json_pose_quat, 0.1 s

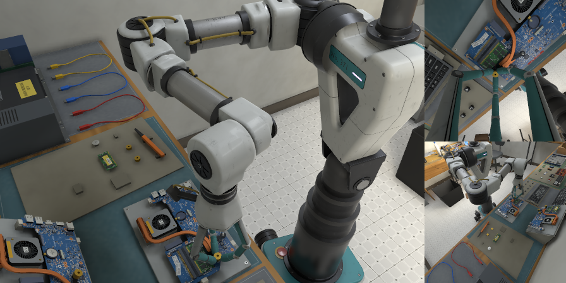R 381 137 42, 0 0 -100, -89 -45 0, 10, tips 0 -11 198, 10 4 199, -10 7 199. Base. Camera 492 487 694, -20 -71 -68, -96 28 0
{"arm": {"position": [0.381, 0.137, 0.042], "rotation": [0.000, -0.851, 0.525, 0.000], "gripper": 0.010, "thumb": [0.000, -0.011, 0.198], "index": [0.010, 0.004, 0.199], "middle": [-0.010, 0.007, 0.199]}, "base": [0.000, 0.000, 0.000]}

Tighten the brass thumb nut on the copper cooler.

{"arm": {"rotation": [0.000, -0.624, 0.782, 0.000], "gripper": 0.000, "thumb": [0.000, -0.003, 0.195], "index": [-0.005, -0.001, 0.193], "middle": [0.003, -0.003, 0.193]}}
